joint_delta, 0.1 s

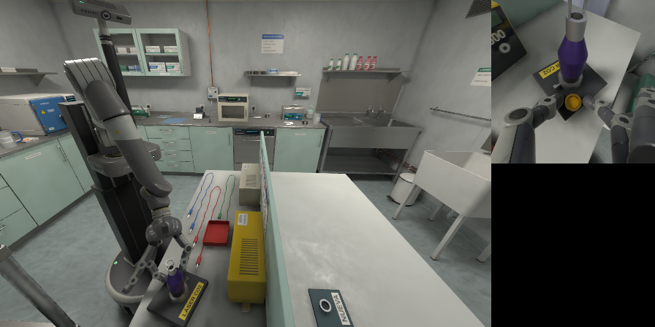R joints 26 45 13 119 -151 38 -130, 652 -225 928, 56 -40 -73, -55 -84 4, 34, tips 0 -30 176, 30 119 162, 0 28 178, -30 119 162. Torso joints 856. Base. Camera 1028 -416 1506, -42 78 -46, 88 48 1

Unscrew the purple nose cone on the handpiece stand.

R497478497506522483495525t500486500i500503497m500514500r500503497 B500500500
